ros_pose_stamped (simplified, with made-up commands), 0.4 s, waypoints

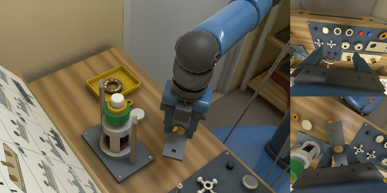R 577 -18 118, 0 0 -100, -67 74 0, 43. L 467 221 184, 28 0 -96, 0 100 0, 94. Base. Camera 916 297 703, -41 -54 -73, -84 54 6
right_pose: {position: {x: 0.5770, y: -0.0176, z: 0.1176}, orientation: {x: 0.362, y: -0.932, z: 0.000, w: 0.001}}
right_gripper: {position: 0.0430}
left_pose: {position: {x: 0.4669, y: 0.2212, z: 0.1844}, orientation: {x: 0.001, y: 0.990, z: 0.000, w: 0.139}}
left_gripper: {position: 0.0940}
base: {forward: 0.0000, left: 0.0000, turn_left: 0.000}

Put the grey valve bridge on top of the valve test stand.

right_pose: {position: {x: 0.6125, y: -0.0475, z: 0.1983}, orientation: {x: 0.553, y: -0.833, z: -0.001, w: 0.000}}
right_gripper: {position: 0.0312}
